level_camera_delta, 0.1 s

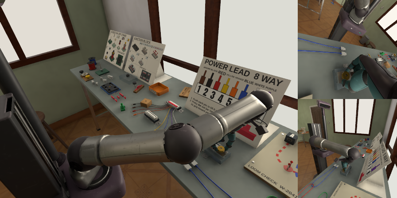R 216 600 525, 0 100 0, -100 0 7, 12, tips 14 28 124, 15 66 125, 6 45 63, -10 43 56, -22 42 51. Base. Camera 650, -7 53 84, 99 12 0

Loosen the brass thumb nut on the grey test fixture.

R500494500500555500504t500497500i500503500m500500500r500500500l501499501 B500500500
